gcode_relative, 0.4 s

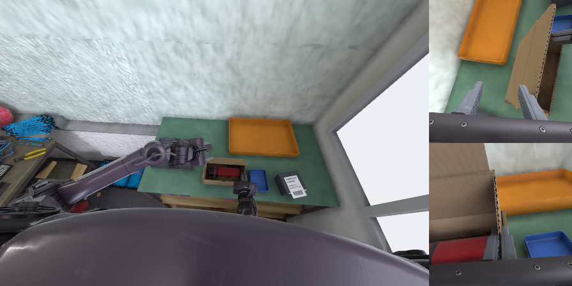R 431 -117 110, 94 1 -33, 1 -100 -2, 2. L 453 70 281, 52 -42 -74, -85 -22 -47, 55. Base. Head 6 57. Camera 123 9 875, 54 6 -84, 11 -99 0

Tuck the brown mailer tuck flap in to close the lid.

T1 G91 G1 X0.1 Y-0.7 Z-0.2 A0.0 B0.0 C0.0 S0.0
T2 G91 G1 X-9.9 Y-38.2 Z-23.4 A3.3 B0.7 C-9.2 S55.3
